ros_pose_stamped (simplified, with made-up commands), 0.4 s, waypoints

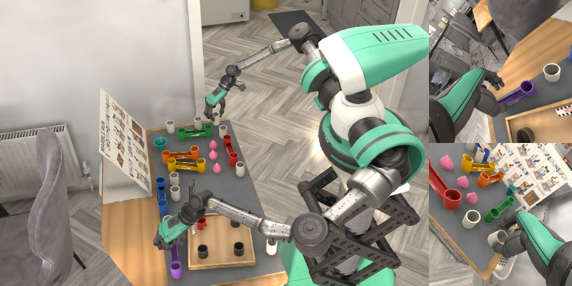R 394 -568 790, 0 0 -100, 94 34 0, 27, tips 15 26 124, 24 67 125, 6 69 125, -10 40 61, -21 40 55. L 666 112 822, 0 0 -100, -100 -1 0, 38, tips 15 -20 124, 24 -73 126, 6 -73 125, -10 -40 66, -21 -39 59. Base. Camera 647 967 1942, -12 -76 -64, -98 19 -4
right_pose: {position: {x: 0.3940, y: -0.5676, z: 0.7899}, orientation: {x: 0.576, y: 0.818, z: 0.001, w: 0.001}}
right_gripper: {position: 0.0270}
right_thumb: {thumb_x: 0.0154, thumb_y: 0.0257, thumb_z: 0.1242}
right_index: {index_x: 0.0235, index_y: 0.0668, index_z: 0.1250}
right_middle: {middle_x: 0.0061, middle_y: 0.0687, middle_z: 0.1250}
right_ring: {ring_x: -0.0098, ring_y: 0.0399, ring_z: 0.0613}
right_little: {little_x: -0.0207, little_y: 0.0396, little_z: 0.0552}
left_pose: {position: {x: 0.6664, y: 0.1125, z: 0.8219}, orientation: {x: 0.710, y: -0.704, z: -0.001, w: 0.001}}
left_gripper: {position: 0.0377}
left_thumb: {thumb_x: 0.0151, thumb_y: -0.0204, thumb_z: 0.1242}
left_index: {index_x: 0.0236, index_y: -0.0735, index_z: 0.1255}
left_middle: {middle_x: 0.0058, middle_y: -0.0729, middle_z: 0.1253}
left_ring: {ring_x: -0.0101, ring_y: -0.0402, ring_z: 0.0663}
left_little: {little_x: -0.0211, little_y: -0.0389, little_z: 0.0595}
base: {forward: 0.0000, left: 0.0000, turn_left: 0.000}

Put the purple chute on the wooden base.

right_pose: {position: {x: 0.3995, y: -0.5076, z: 0.8539}, orientation: {x: 0.576, y: 0.818, z: 0.001, w: 0.001}}
right_gripper: {position: 0.0119}
right_thumb: {thumb_x: 0.0168, thumb_y: 0.0461, thumb_z: 0.1183}
right_index: {index_x: 0.0222, index_y: 0.0566, index_z: 0.1224}
right_middle: {middle_x: 0.0061, middle_y: 0.0581, middle_z: 0.1216}
right_ring: {ring_x: -0.0098, ring_y: 0.0404, ring_z: 0.0583}
right_little: {little_x: -0.0209, little_y: 0.0402, little_z: 0.0520}
left_pose: {position: {x: 0.6662, y: 0.1127, z: 0.8220}, orientation: {x: 0.710, y: -0.704, z: -0.001, w: 0.001}}
left_thumb: {thumb_x: 0.0153, thumb_y: -0.0209, thumb_z: 0.1243}
left_middle: {middle_x: 0.0058, middle_y: -0.0730, middle_z: 0.1253}
left_ring: {ring_x: -0.0102, ring_y: -0.0402, ring_z: 0.0664}
left_little: {little_x: -0.0207, little_y: -0.0389, little_z: 0.0595}
